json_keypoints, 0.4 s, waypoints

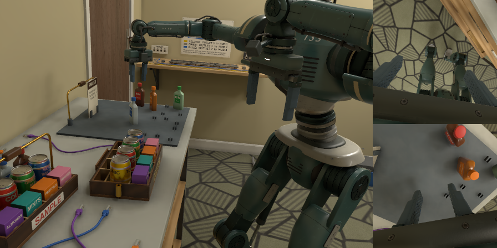R 332 -626 980, 1 1 -100, -98 -20 -1, 46. L 321 145 1092, 0 0 -100, 0 -100 0, 110. Base. Camera 836 671 1304, -47 -81 -35, -87 48 6
{"right": {"points": [331.4, -626.8, 1100.3, 364.8, -618.8, 980.6, 300.0, -632.3, 980.0]}, "left": {"points": [321.2, 145.4, 1212.2, 321.2, 80.2, 1092.4, 321.0, 210.2, 1092.1]}, "base": [0.0, 0.0, 0.000]}

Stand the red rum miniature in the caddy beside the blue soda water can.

{"right": {"points": [288.5, -717.6, 1100.2, 322.0, -709.1, 980.6, 257.8, -725.2, 979.8]}, "left": {"points": [321.4, 145.4, 1212.2, 321.4, 80.2, 1092.3, 321.2, 210.2, 1092.1]}}
